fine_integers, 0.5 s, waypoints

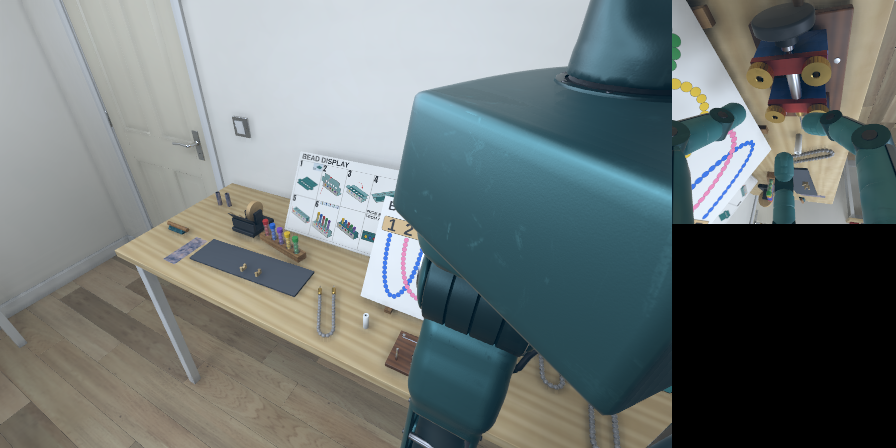R 291 -180 124, 45 11 -89, -4 99 11, 51, tips 0 -46 152, 24 14 153, -24 14 153. Base. Camera -87 198 738, 79 -27 -56, -34 -94 -3
29088,-17957,12382,-168,26708,1552,5060,0,-4628,15244,2351,1357,15268,-2371,1369,15254,0,0,0

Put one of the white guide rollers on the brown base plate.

36603,-11682,12386,-7299,28807,-1174,3110,0,-2840,15199,1872,1083,15200,-1890,1064,15209,3,0,3
